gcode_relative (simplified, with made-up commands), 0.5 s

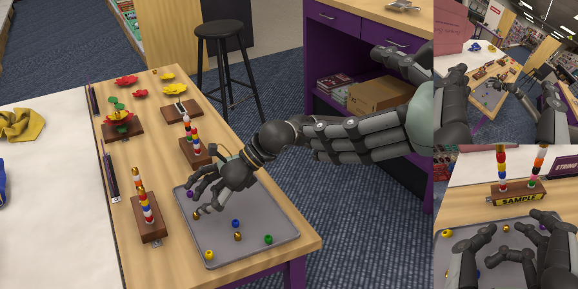R 748 -98 49, 79 23 -57, 30 -95 3, 30, tips 0 -25 145, 23 49 147, 0 23 147, -23 -22 98. L 475 173 433, 70 -70 -15, -60 -68 41, 126, tips 0 76 145, 23 -74 147, 0 -74 147, -23 -74 147. Base. Camera 571 630 668, 14 -84 -53, -99 -8 -12

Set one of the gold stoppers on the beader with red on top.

T1 G91 G1 X6.1 Y1.2 Z-25.1 A0.0 B0.0 C0.0 S30.3
